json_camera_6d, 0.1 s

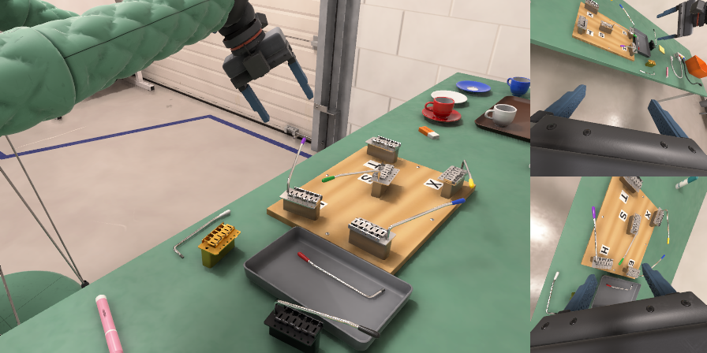R 37 -131 817, 52 73 44, 85 -42 -31, 80. L -80 -372 1177, 28 90 -32, -75 -1 -67, 110. Camera 529, 0 -86 -51
{"right": {"position": [0.037, -0.131, 0.817], "rotation": [0.043, -0.539, 0.841, 0.855, -0.416, -0.311], "gripper": 0.080}, "left": {"position": [-0.080, -0.372, 1.177], "rotation": [0.604, -0.426, -0.673, -0.746, -0.008, -0.665], "gripper": 0.110}}

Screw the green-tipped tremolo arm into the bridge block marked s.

{"done": true}
